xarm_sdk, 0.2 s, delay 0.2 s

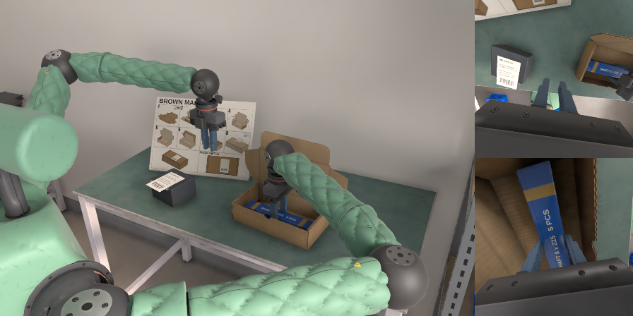R 736 -25 43, 0 0 -100, -98 -22 0, 44. L 661 215 223, 0 0 -100, 22 -97 0, 20. Camera -15 -739 770, 57 69 -45, 76 -65 -4
right.set_servo_cartesian([735.6, -25.3, 43.0, 179.9, -0.2, -77.3])
right.set_gripper_position(337)
left.set_servo_cartesian([661.0, 214.8, 223.0, 179.9, 0.0, 13.0])
left.set_gripper_position(152)

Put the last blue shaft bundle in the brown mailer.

right.set_servo_cartesian([735.4, -24.4, 36.7, 179.8, -0.2, -76.9])
right.set_gripper_position(499)
left.set_servo_cartesian([660.7, 215.0, 223.2, 179.8, -0.1, 12.9])
